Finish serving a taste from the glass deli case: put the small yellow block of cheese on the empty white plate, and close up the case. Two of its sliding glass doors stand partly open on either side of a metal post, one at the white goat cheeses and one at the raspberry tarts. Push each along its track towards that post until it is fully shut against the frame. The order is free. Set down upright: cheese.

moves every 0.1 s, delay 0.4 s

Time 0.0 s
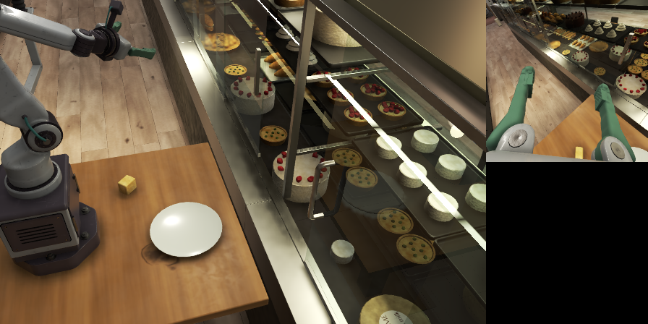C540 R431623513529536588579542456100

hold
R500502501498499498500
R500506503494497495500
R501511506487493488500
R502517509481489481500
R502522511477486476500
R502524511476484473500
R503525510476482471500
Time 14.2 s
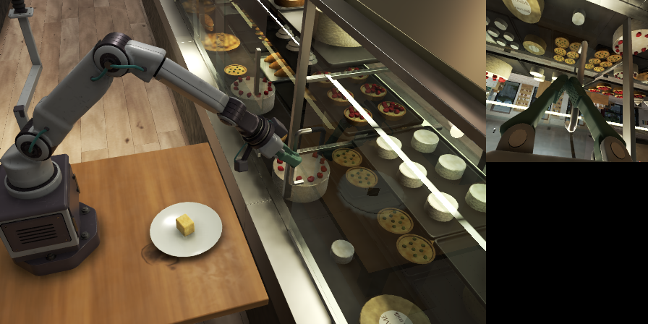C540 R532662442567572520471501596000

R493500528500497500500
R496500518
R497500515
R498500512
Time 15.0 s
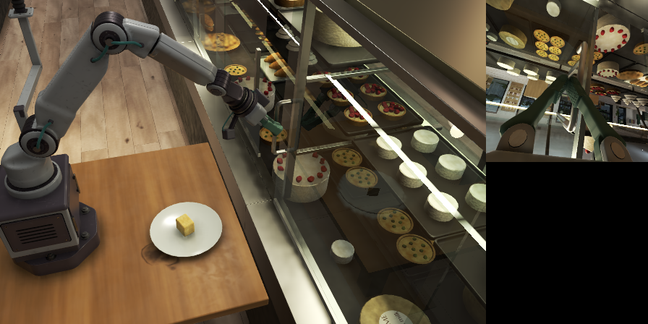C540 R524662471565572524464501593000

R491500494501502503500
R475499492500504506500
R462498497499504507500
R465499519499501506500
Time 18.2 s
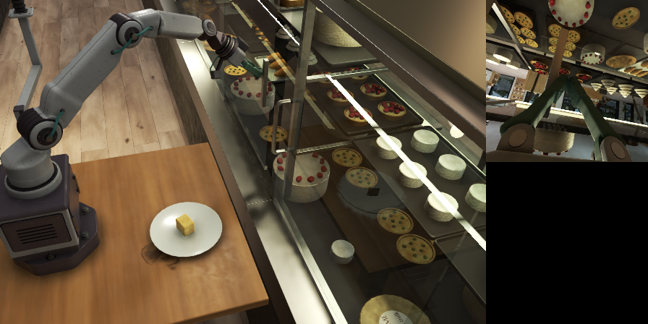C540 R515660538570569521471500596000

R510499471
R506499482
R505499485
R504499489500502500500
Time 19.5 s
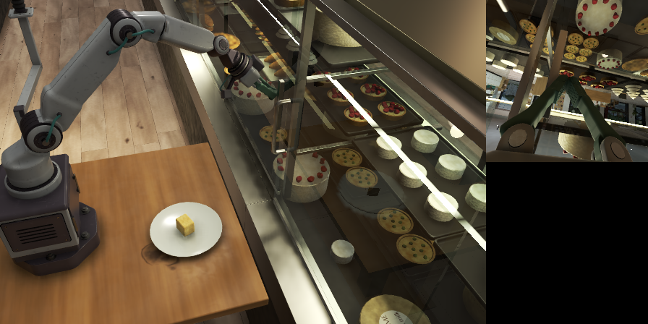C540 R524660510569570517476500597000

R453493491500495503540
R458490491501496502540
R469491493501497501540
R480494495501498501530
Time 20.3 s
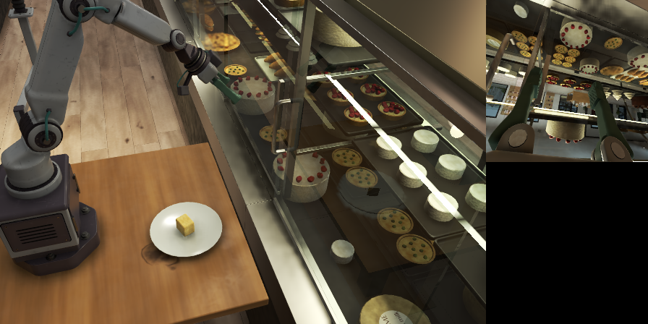C540 R493655507562574526465496594090

hold
hold
hold
hold
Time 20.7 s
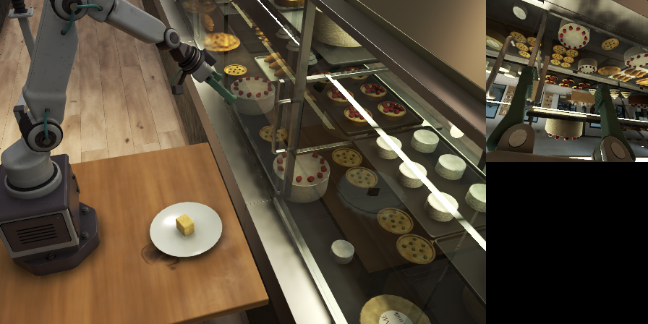C540 R490654507561574527464495593100

hold
hold
hold
hold
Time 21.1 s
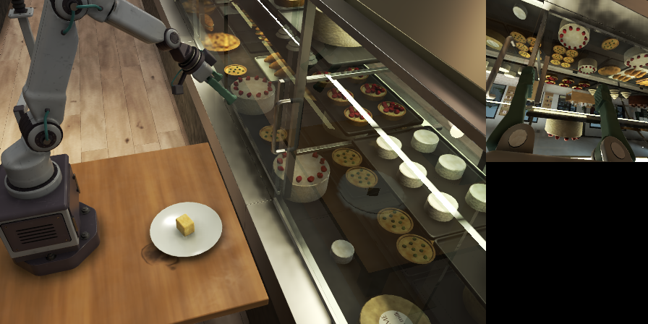C540 R490654507561574527464496593100

hold
hold
hold
hold
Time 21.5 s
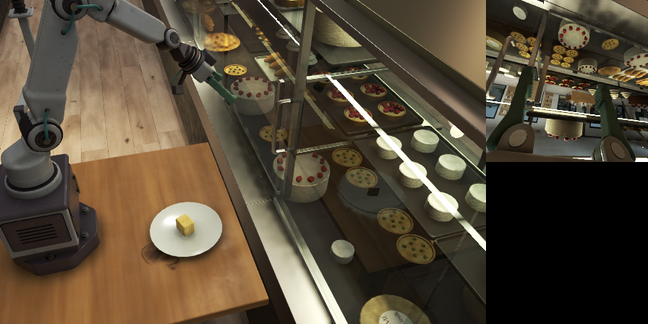C540 R490654507561574527464496593100

done
